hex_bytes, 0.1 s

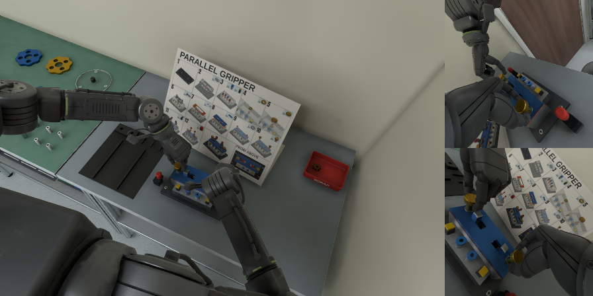R 38 778 377, 0 100 -3, 20 3 98, 16, tips 11 20 105, 13 59 106, 5 38 53, -8 35 48, -19 35 43. L -92 780 439, 0 100 1, -81 -1 59, 15, tips 14 -22 104, 13 -61 106, 5 -38 53, -9 -34 48, -18 -34 44. Base. Camera 876, 5 84 54, 100 -6 0

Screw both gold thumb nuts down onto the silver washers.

8058007FF8127F461FC068008008008008008008008008208017FA8198057F381A80280A8088087F7629C98800800800800800800800800800800800800800800800800800800
